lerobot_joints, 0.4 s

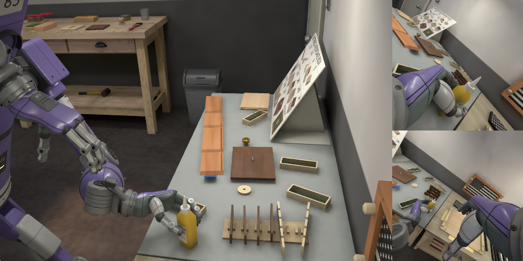R joints 117 59 -43 130 -97 111 -119, 416 -213 1159, 0 0 -100, 100 0 0, 96, tips 15 -12 123, 21 106 124, 4 106 125, -13 107 122. L joints 60 0 -60 93 -43 -78 149, 593 -92 924, 82 -49 -28, -51 -86 2, 46, tips 15 -15 125, 21 -76 126, 4 -76 125, -12 -76 121. Torso joints 401. Base. Camera 786 -732 1507, -21 86 -46, 98 21 -6
{"right_j1.pos": 117.2, "right_j2.pos": 59.4, "right_j3.pos": -43.1, "right_j4.pos": 129.7, "right_j5.pos": -96.9, "right_j6.pos": 111.1, "right_j7.pos": -118.7, "right_grip.pos": 100, "right_thumb_x.pos": 15.0, "right_thumb_y.pos": -12.0, "right_thumb_z.pos": 123.1, "right_index_x.pos": 21.1, "right_index_y.pos": 105.6, "right_index_z.pos": 124.2, "right_middle_x.pos": 4.0, "right_middle_y.pos": 106.3, "right_middle_z.pos": 125.3, "right_ring_x.pos": -12.5, "right_ring_y.pos": 106.7, "right_ring_z.pos": 121.6, "left_j1.pos": 59.6, "left_j2.pos": -0.1, "left_j3.pos": -60.0, "left_j4.pos": 93.1, "left_j5.pos": -43.4, "left_j6.pos": -78.2, "left_j7.pos": 149.2, "left_grip.pos": 48, "left_thumb_x.pos": 14.8, "left_thumb_y.pos": -14.5, "left_thumb_z.pos": 124.9, "left_index_x.pos": 21.0, "left_index_y.pos": -75.9, "left_index_z.pos": 125.6, "left_middle_x.pos": 3.8, "left_middle_y.pos": -75.8, "left_middle_z.pos": 125.2, "left_ring_x.pos": -12.2, "left_ring_y.pos": -76.2, "left_ring_z.pos": 121.5, "t1.pos": 400.8, "forward.pos": 0.0, "left.pos": 0.0, "turn_left.pos": 0.0}

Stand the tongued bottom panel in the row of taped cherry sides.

{"right_j1.pos": 117.2, "right_j2.pos": 59.4, "right_j3.pos": -43.1, "right_j4.pos": 129.7, "right_j5.pos": -96.9, "right_j6.pos": 111.1, "right_j7.pos": -118.6, "right_grip.pos": 100, "right_thumb_x.pos": 14.9, "right_thumb_y.pos": -12.0, "right_thumb_z.pos": 123.1, "right_index_x.pos": 21.1, "right_index_y.pos": 105.6, "right_index_z.pos": 124.3, "right_middle_x.pos": 3.9, "right_middle_y.pos": 106.3, "right_middle_z.pos": 125.3, "right_ring_x.pos": -12.6, "right_ring_y.pos": 106.7, "right_ring_z.pos": 121.6, "left_j1.pos": 59.1, "left_j2.pos": 0.6, "left_j3.pos": -59.9, "left_j4.pos": 95.5, "left_j5.pos": -43.3, "left_j6.pos": -79.3, "left_j7.pos": 148.1, "left_grip.pos": 53, "left_thumb_x.pos": 14.7, "left_thumb_y.pos": -11.7, "left_thumb_z.pos": 124.9, "left_index_x.pos": 21.0, "left_index_y.pos": -81.7, "left_index_z.pos": 125.5, "left_middle_x.pos": 3.8, "left_middle_y.pos": -82.0, "left_middle_z.pos": 125.2, "left_ring_x.pos": -12.2, "left_ring_y.pos": -82.0, "left_ring_z.pos": 121.4, "t1.pos": 400.8, "forward.pos": 0.0, "left.pos": 0.3, "turn_left.pos": 0.0}
